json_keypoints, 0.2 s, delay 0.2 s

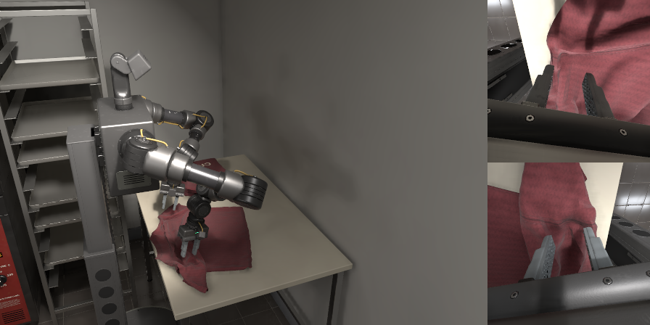R 217 -211 83, -24 -2 -97, -93 -27 23, 40. L 205 160 82, -24 0 -97, 95 -22 -23, 40. Base. Camera -16 -1478 1079, 31 85 -43, 94 -34 1
{"right": {"points": [245.8, -208.9, 199.1, 245.2, -202.5, 75.6, 189.0, -218.9, 89.6]}, "left": {"points": [233.5, 160.2, 198.8, 232.9, 153.1, 75.3, 176.2, 166.5, 89.3]}, "base": [0.0, 0.0, 0.000]}

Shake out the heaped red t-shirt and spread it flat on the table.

{"right": {"points": [274.7, -220.2, 211.9, 278.3, -208.9, 88.8, 225.9, -236.4, 99.4]}, "left": {"points": [277.5, 159.6, 211.9, 280.8, 145.9, 89.0, 229.4, 175.1, 99.0]}, "base": [-0.1, 0.0, 0.000]}
